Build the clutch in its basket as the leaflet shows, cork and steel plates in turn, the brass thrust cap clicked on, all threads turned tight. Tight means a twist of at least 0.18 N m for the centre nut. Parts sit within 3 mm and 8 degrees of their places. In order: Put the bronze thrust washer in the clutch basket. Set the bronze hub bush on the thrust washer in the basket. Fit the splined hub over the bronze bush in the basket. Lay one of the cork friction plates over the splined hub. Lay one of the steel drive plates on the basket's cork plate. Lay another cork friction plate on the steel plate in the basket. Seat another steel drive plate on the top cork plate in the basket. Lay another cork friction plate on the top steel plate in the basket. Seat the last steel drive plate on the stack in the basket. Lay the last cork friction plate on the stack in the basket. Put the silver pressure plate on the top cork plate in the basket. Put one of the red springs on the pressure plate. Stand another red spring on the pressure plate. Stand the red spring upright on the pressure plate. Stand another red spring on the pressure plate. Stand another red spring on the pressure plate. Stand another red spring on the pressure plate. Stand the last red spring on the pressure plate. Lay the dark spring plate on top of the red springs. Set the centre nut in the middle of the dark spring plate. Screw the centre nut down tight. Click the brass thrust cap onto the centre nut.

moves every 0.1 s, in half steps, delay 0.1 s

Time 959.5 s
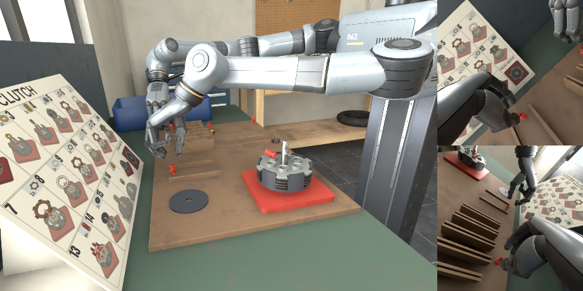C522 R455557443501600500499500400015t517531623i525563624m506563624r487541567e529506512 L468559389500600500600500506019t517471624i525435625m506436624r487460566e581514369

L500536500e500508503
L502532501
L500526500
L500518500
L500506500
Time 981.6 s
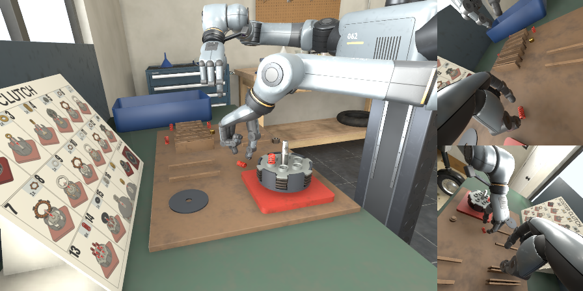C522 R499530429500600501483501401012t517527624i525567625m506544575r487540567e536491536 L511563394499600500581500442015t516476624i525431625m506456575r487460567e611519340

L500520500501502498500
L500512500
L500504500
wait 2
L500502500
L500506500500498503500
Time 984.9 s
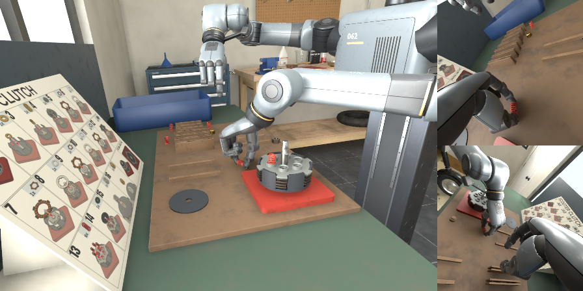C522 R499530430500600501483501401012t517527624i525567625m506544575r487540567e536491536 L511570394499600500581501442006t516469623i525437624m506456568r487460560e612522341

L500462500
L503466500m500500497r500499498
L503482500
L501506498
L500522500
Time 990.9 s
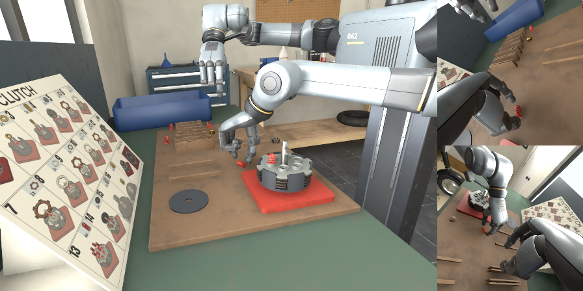C522 R499530430500600501483501401012t517527624i525567625m506544575r487540567e536491536 L511566394500600501580501440016t516476623i525431625m506456575r487460567e611522341

hold
L501504498
L501508498
L501510498497500500500
L500510500
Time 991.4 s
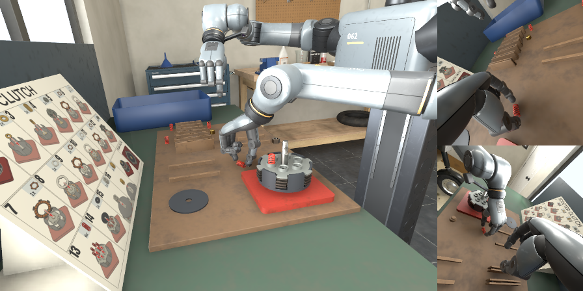C522 R499530430500600501483501401012t517527624i525567625m506544575r487540567e536491536 L511568394500600501580501440016t516476623i525431625m506456575r487460567e611522341

L500512500
L501512498
L501508498
L500500500
hold
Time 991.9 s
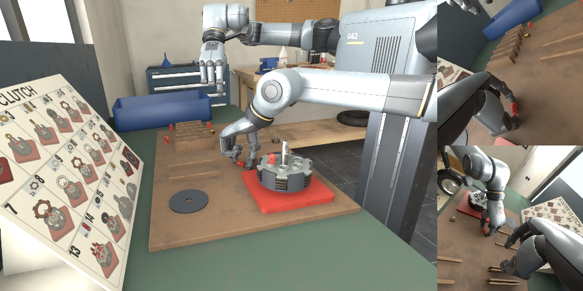C522 R499530430500600501483501401012t517527624i525567625m506544575r487540567e536491536 L511570394499600500580501440016t516476623i525432625m506456575r487460567e611523342

hold
hold
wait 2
Lt500495500i499506500
hold
Lt500495500i499507499
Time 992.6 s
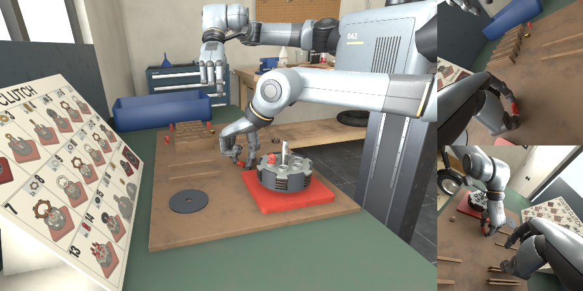C522 R499530430500600501483501401012t517527624i525567625m506544575r487540567e536491536 L511570394500600500580500440013t517474623i525433626m506456575r487460567e611523342

Lt500496500i499507499
Lt501498500i500505499
Lt501494498i499507498m500500498r500500498
Lt501491498i499510497m500500497r500500497
hold
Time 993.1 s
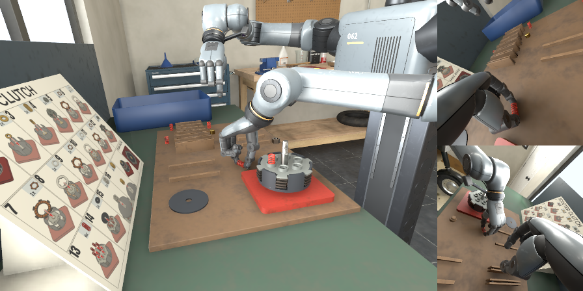C522 R499530430500600501483501401012t517527624i525567625m506544575r487540567e536491536 L511570394500600500580500440008t516472623i525438625m506456574r487460566e611523342

Lt501491498i499509497m500500497r500500497
Lt502491498m500500497r500500497
Lm500500497
Lm500500497r500500497
hold
L500490500m500500497r500499497
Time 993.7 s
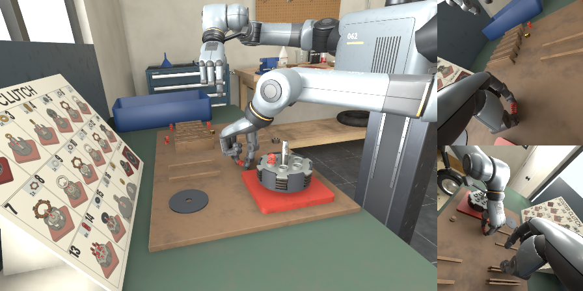C522 R499530430500600501483501401012t517527624i525567625m506544575r487540567e536491536 L511570394500600500580500440007t516471623i525439625m506456569r487460561e611523342

L500472500
L501462498m500500497r500499498
L503470500
L503488500
L501514498m500499498r500499499
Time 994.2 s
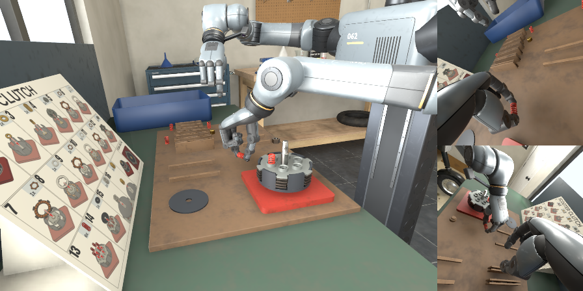C522 R499530430500600501483501401012t517527624i525567625m506544575r487540567e536491536 L511564394500600500580500440007t516471623i525439625m506456565r487458557e611521341

L501524498
L501516498
hold
hold
hold
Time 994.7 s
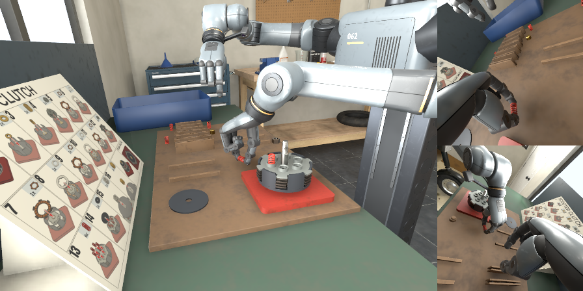C522 R499530429500600501483501401012t517527624i525567625m506544575r487540567e536491536 L511567394500600500580500440007t516471623i525439625m506455563r486458556e611522341

L500502500
L500506500
L500508500
L500508500
L500510500
L500510500
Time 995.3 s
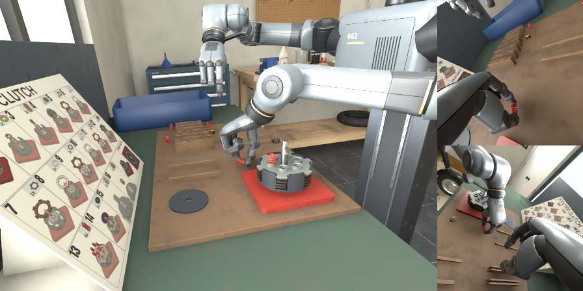C522 R499530430500600501483501401012t517527624i525567625m506544575r487540567e536491536 L511568393500600500580500440007t516471623i525439625m506455563r486458556e611522341

L500508500
L500508503
L500508503
L500500500
hold
